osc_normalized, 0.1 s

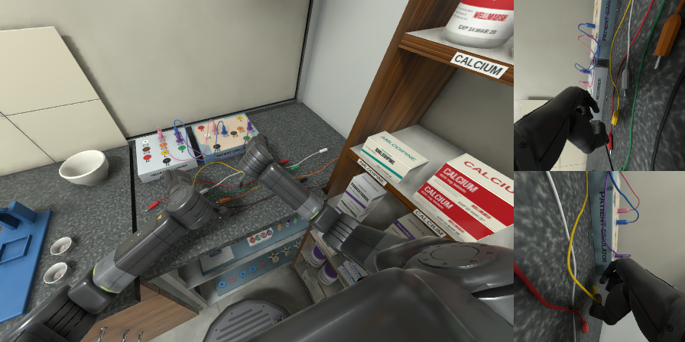R 554 -265 24, 24 -70 -67, 96 26 7, 11, tips 17 28 106, 18 66 108, 6 43 74, -10 41 66, -21 39 60. L 490 81 38, 38 59 -72, -91 37 -18, 10, tips 17 -29 107, 18 -65 108, 6 -44 75, -10 -40 66, -21 -39 60. Base. Camera 71 -30 531, 61 -25 -75, -37 -93 0

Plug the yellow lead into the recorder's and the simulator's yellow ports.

[0.002, -0.002, -0.002, 0.000, 0.000, 0.000, 0.76, 0.000, 0.000, 0.000, 0.000, 0.000, 0.000, 0.000, 0.000, 0.000, 0.000, 0.000, 0.000, 0.000, 0.000, 0.000, 0.004, -0.004, -0.021, 0.044, 0.021, 0.012, 0.78, 0.000, 0.000, 0.000, 0.000, 0.000, 0.000, 0.000, 0.000, 0.000, 0.000, 0.000, 0.000, 0.000, 0.000, 0.000, 0.000, 0.000, 0.000]
